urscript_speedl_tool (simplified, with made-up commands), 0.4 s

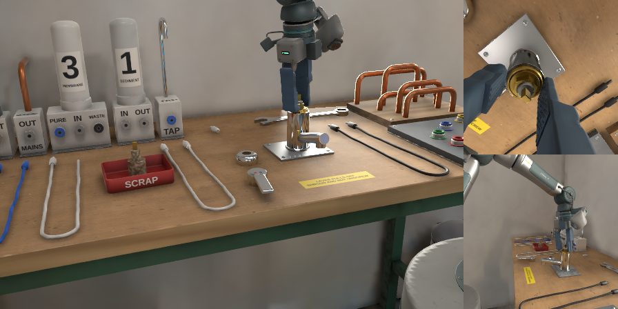R 151 246 992, 9 99 11, 57 -14 81, 41. Camera 360, -1 35 94, 100 3 0

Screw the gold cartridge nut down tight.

speedl(in_tool([0.029, -0.010, -0.003, 0.01, 0.24, -1.75]), a=5)
rq_move(140)
